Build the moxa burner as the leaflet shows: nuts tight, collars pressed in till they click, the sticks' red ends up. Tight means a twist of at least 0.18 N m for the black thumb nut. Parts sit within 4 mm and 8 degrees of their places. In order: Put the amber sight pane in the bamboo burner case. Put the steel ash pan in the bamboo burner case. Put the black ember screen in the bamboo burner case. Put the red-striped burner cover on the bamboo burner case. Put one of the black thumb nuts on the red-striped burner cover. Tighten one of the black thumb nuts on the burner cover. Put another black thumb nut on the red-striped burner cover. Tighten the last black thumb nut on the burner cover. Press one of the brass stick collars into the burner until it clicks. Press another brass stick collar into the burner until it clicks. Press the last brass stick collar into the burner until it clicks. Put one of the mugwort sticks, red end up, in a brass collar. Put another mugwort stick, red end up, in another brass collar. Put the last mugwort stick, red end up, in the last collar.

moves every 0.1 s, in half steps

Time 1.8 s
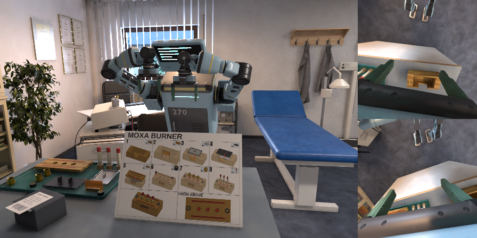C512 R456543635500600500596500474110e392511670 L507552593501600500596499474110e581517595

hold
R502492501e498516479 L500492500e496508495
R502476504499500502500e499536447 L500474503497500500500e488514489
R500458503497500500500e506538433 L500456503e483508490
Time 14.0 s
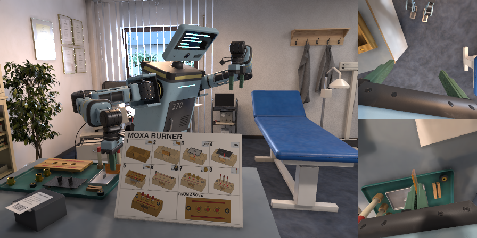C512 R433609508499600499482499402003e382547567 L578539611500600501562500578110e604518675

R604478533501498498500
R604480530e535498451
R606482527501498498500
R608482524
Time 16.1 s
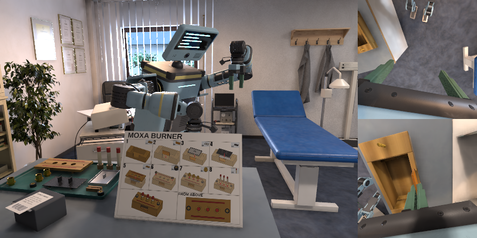C512 R515604518500600500488500401003e440536528 L578539611500600500562500578110e604517675

R496510499
R500510500
R500512500
R500512500
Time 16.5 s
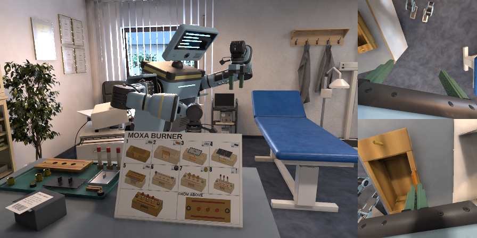C512 R515606518499600500488500401003e440537528 L578539611500600500562500578110e604517675

R500510500
R500510500
R500512500
R500512500
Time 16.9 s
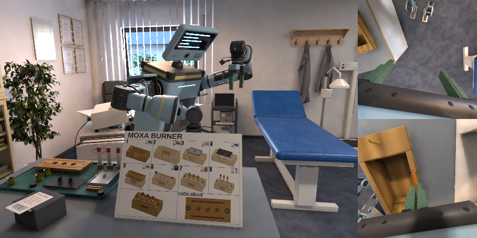C512 R514609518499600500488500401003e440538528 L578539611500600500562500578110e604517675

R500510500
R500510500
R500512500
R500512500
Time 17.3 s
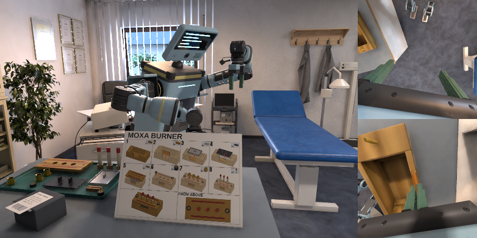C512 R515611518499600500488500401003e440539528 L578539611500600500562500578110e604517675

R500510500
R500510500
R500512500
R500512500
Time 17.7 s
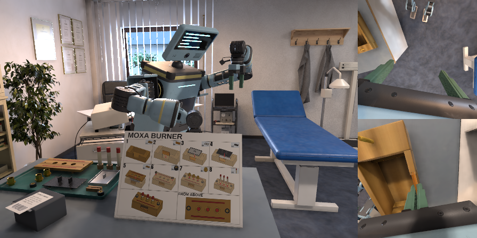C512 R515614518499600500487500401003e441539528 L578539611500600500562500578110e604517675

R500510500
R500510500
R500508500
R500506500
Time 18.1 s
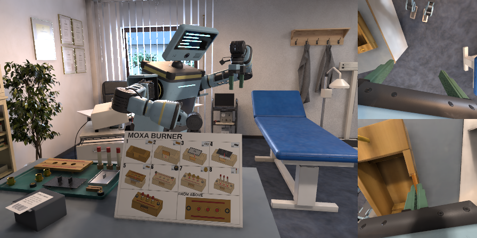C512 R515616518499600500487500401003e441540528 L578539611500600500562500578110e604517675

R500506500
R500506500
R500500500
hold
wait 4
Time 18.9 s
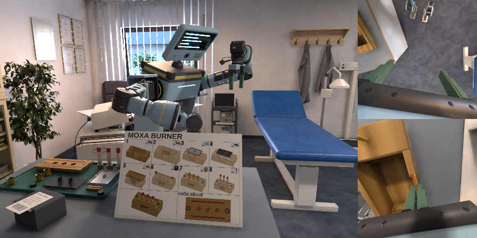C512 R515617518499600500487500401003e441541528 L578539611500600500562500578110e604517675

R500500500500500500517
hold
hold
hold
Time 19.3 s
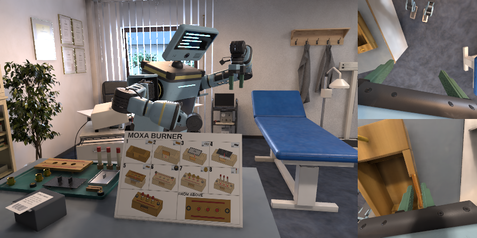C512 R515617518499600500487500401020e441541528 L578539611500600500562500578110e604517675

hold
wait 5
R500480500
R494458501502502501500
R473452503502512501500
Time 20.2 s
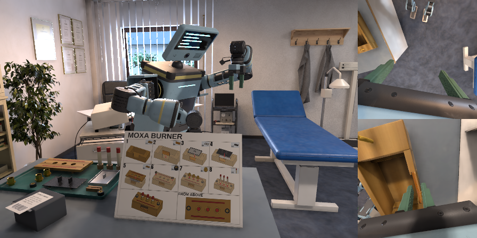C512 R514612518499600500487500401020e440539528 L578539611500600500562500578110e604517675

R446460503500524500500
R426468503500532500500
R415476505500536500500
R415484505500536500500
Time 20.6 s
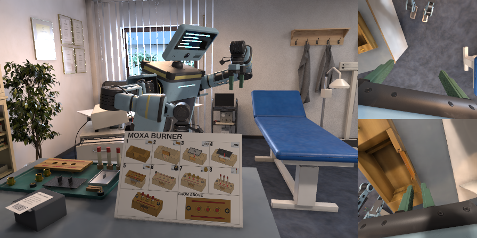C512 R499605519499600500465500406020e424538532 L578539611500600500562500578110e604517675

R418490505500536500503
R418494505502538501500
R420496504502538501503
R422498505499538502500
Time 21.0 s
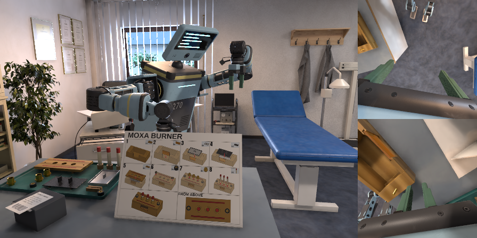C512 R481603520500600501440501420023e407540540 L578539611500600500562500578110e604517675

R425500505499536502500
R425502505500536500500
R426504503500538500500e444514551
R426504503500538500503e450518553
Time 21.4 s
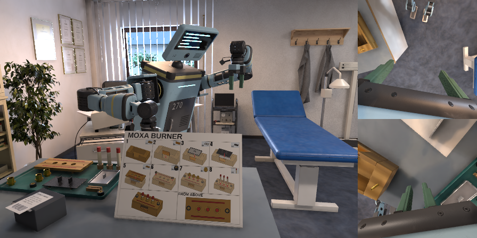C512 R465604520500600500420500440023e394543551 L578539611500600500562500578110e604517675

R426506503500538500500e453516555
R425508505502536501500e455508556
R425510505502536501500e459510557
R425510505499538502500e463510558
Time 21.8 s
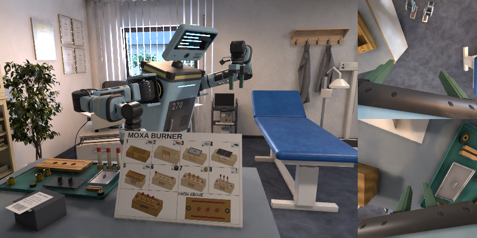C512 R448605521500600501406500465026e384545564 L578539611500600500562500578110e604517675

R422514505499538502500e463506562
R420516504500536500500e470508559
R418520505500536500500e472506559
R418528505499538502500e476506557
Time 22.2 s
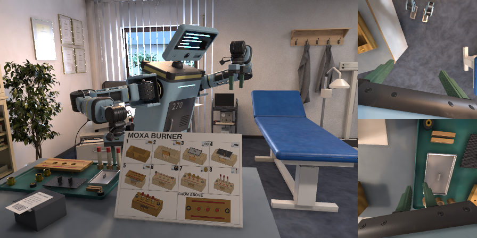C512 R431609522500600501400500493026e377547577 L578539611500600501562500578110e604517675

R419532506499536502500e480508555
R433536504500528500500
R454532502500520500500
R477518501
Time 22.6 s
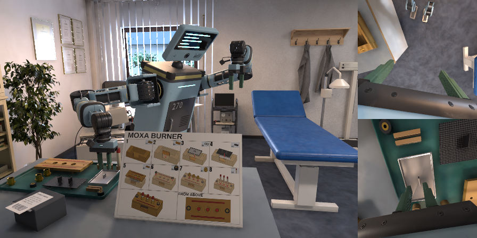C512 R416616523500600501401500515026e374548586 L578539611500600500562500578110e604517675

R494506501
hold
hold
R501512498500502500500
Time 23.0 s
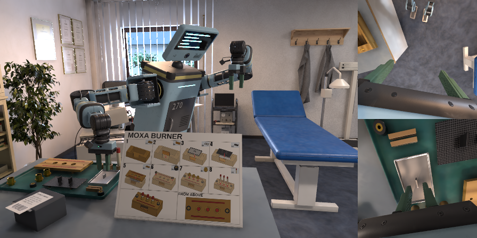C512 R415617523500600500401500516026e373548586 L578539611500600500562500578110e604517675

R501524498
R503528500500502500500
R502526501
R500524500e502510497
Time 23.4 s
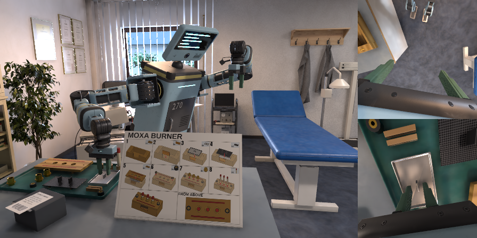C512 R416623523500600501402500517026e374549585 L578539611500600500562500578110e604517675

R498520499e502510497
R500512500e501504498
hold
hold
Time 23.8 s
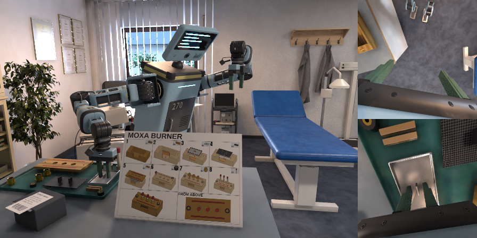C512 R416626523500600501402500517026e374550584 L578539611500600501562500578110e604517675

R500500500
R499502502500500500473
hold
R500500500
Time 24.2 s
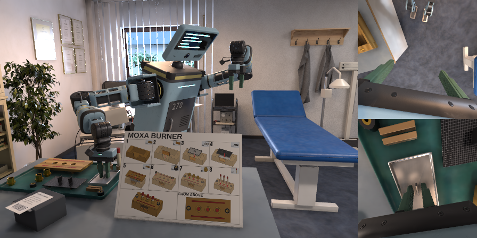C512 R416626523500600500402500517012e374550584 L578539611500600500562500578110e604517675

hold
hold
hold
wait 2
R504480498500498500500
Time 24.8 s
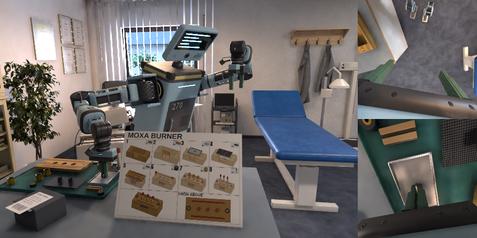C512 R416625523500600501402500517003e374550584 L578539611500600500562500578110e604517675

R512462494500496500500
R539458484500486500500e509492470
R568460475500474500500e519494447
R584460476502466501500e527498435
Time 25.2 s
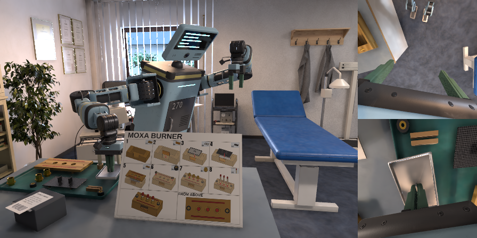C512 R426616519500600500400500503003e376548579 L578539611500600500562500578110e604517675

R587462482502464501500
R585462488500462500500
R583462494500462497500
R581466497501464498500
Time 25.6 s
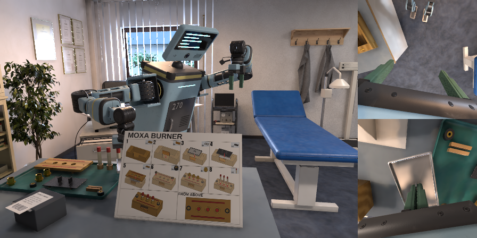C512 R445608517500600500403500475003e383546565 L578539611500600500562500578110e604517675

R578468497501464498500
R577470499500462500500
R578472502500464500500
R579472503501464498500
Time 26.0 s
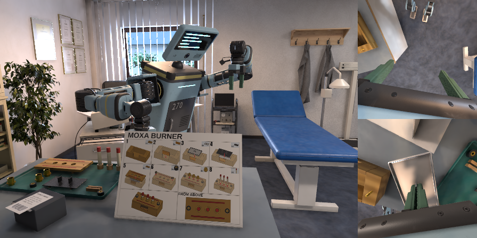C512 R462601517500600501414500449003e392543553 L578539611500600501562500578110e604517675

R578474504501462498500
R578476504501462498500
R577478506501464498500
R579482507500464500500
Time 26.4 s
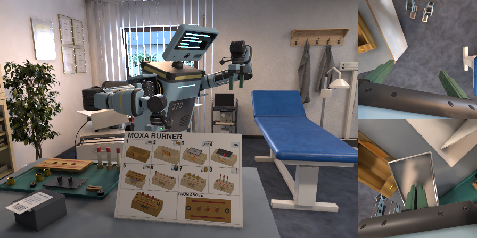C512 R479596519500600501432501427003e404541543 L578539611500600501562500578110e604517675

R581484511500464500500
R584488514501464498500e568480460
R584492514501464498500e573478464
R586500518500464497500e575480468
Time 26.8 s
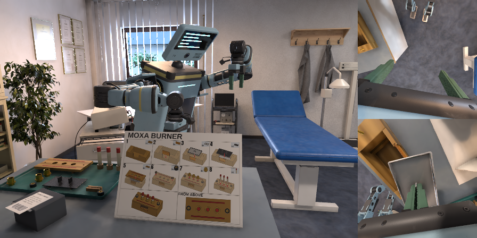C512 R498594522500600502455501411003e419536534 L578539611500600500562500578110e604517675

R586514525500464500500
R582528530500464500500
R573546533501464498500
R549550531501472498500
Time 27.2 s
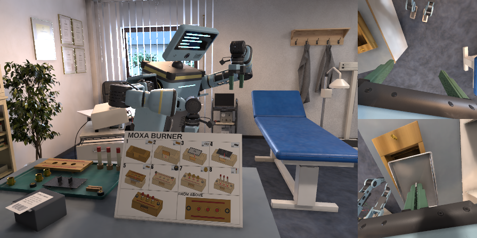C512 R515602529499600502481502402003e437535528 L578539611500600501562500578110e604517675

R528542523501480498500
R511524513
R500508503
hold
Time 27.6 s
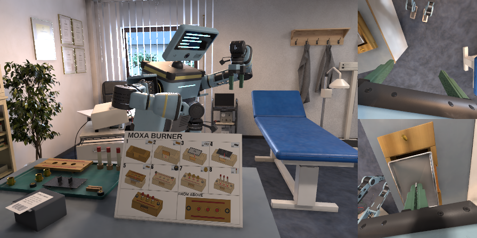C512 R517606531500600502487502401003e441537528 L578539611500600500562500578110e604517675

hold
R500502500
R500504500497500500500
R499508502494500501500
R499510502
